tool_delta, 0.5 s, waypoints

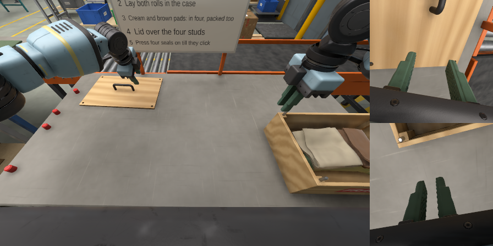R 292 275 275, 0 100 -1, -2 -1 -100, 15. L -222 360 539, 2 91 41, 6 -41 91, 45. Base. Head 0 53. Camera 479, 0 80 60, 100 0 0

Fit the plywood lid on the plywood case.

R500500500 L499500500500500500500 B508552500
